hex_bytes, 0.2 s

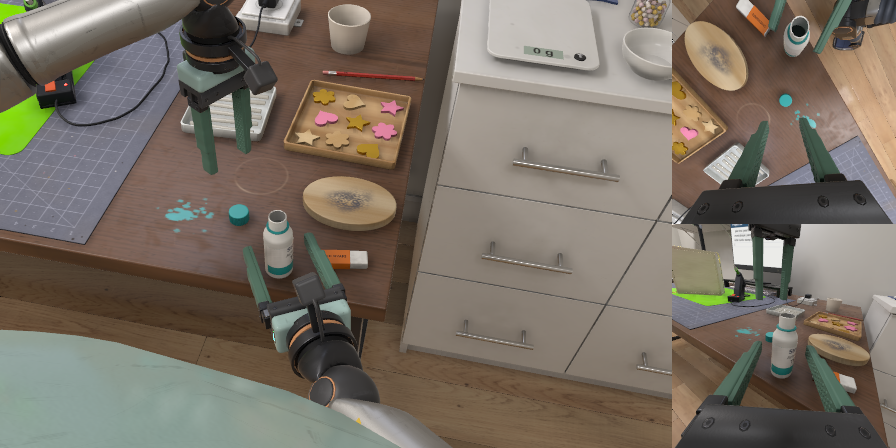R -40 586 495, -32 16 94, 95 -1 32, 64. L -112 529 605, 1 100 -1, -67 0 -74, 44. Camera 632, 3 73 68, 100 -4 0

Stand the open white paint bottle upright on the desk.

87B80061A80080080033180080080080080080071A
